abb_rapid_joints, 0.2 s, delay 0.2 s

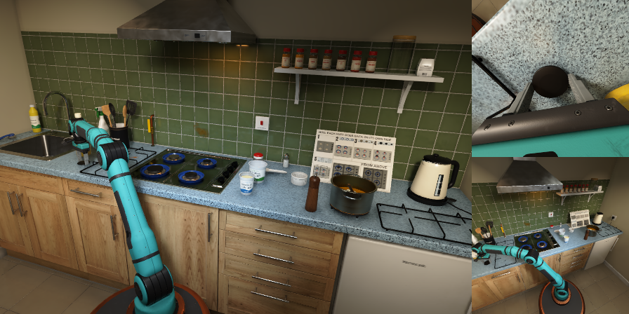R joints -78 29 63 0 87 78, 242 866 19, 0 0 -100, 0 100 0, 69. Base. Camera -557 -875 720, 75 56 -36, 60 -80 3
MoveAbsJ [-78.2,29.3,63.2,0.1,87.3,78.0], vmax, fine, tool0;
g_MoveTo 68.7;
Set_base [0.0,0.0,0.0];

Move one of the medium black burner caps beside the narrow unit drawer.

MoveAbsJ [-78.2,29.2,64.0,-0.1,86.2,78.1], vmax, fine, tool0;
g_MoveTo 83.7;
